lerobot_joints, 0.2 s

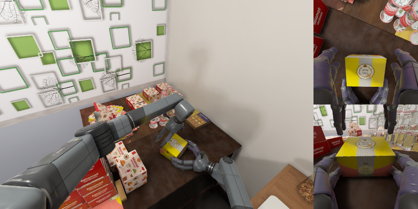R joints 17 4 -8 61 94 -60 -11, 697 17 38, 40 91 -14, 91 -40 0, 144, tips 22 -82 176, 22 82 176, -22 77 175, -22 -77 175. L joints 61 16 -66 56 -141 91 12, 739 114 126, 14 31 -94, 92 -40 0, 151, tips 22 87 176, 22 -88 176, -22 -87 176, -22 88 176. Torso joints 705. Camera 135 23 822, 77 21 -60, 26 -97 0
{"right_j1.pos": 16.9, "right_j2.pos": 3.6, "right_j3.pos": -7.8, "right_j4.pos": 60.6, "right_j5.pos": 94.1, "right_j6.pos": -60.1, "right_j7.pos": -10.7, "right_grip.pos": 95, "right_thumb_x.pos": 22.0, "right_thumb_y.pos": -81.5, "right_thumb_z.pos": 176.0, "right_index_x.pos": 22.1, "right_index_y.pos": 81.7, "right_index_z.pos": 175.6, "right_middle_x.pos": -22.1, "right_middle_y.pos": 77.1, "right_middle_z.pos": 175.2, "right_ring_x.pos": -22.1, "right_ring_y.pos": -77.1, "right_ring_z.pos": 175.1, "left_j1.pos": 61.4, "left_j2.pos": 16.0, "left_j3.pos": -66.1, "left_j4.pos": 56.0, "left_j5.pos": -140.6, "left_j6.pos": 90.5, "left_j7.pos": 12.2, "left_grip.pos": 100, "left_thumb_x.pos": 22.1, "left_thumb_y.pos": 87.5, "left_thumb_z.pos": 176.3, "left_index_x.pos": 22.1, "left_index_y.pos": -87.7, "left_index_z.pos": 176.4, "left_middle_x.pos": -22.1, "left_middle_y.pos": -87.3, "left_middle_z.pos": 175.9, "left_ring_x.pos": -22.1, "left_ring_y.pos": 87.6, "left_ring_z.pos": 175.9, "t1.pos": 705.5}

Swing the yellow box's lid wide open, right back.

{"right_j1.pos": 16.9, "right_j2.pos": 3.6, "right_j3.pos": -7.8, "right_j4.pos": 60.5, "right_j5.pos": 94.2, "right_j6.pos": -60.1, "right_j7.pos": -10.7, "right_grip.pos": 80, "right_thumb_x.pos": 22.0, "right_thumb_y.pos": -68.1, "right_thumb_z.pos": 179.0, "right_index_x.pos": 22.1, "right_index_y.pos": 59.1, "right_index_z.pos": 179.8, "right_middle_x.pos": -22.1, "right_middle_y.pos": 58.2, "right_middle_z.pos": 179.9, "right_ring_x.pos": -22.1, "right_ring_y.pos": -58.2, "right_ring_z.pos": 179.8, "left_j1.pos": 60.4, "left_j2.pos": 15.1, "left_j3.pos": -66.7, "left_j4.pos": 53.8, "left_j5.pos": -141.2, "left_j6.pos": 88.0, "left_j7.pos": 12.2, "left_grip.pos": 100, "left_thumb_x.pos": 22.1, "left_thumb_y.pos": 87.4, "left_thumb_z.pos": 176.3, "left_index_x.pos": 22.1, "left_index_y.pos": -87.6, "left_index_z.pos": 176.5, "left_middle_x.pos": -22.1, "left_middle_y.pos": -87.0, "left_middle_z.pos": 176.7, "left_ring_x.pos": -22.1, "left_ring_y.pos": 87.5, "left_ring_z.pos": 175.9, "t1.pos": 705.5}
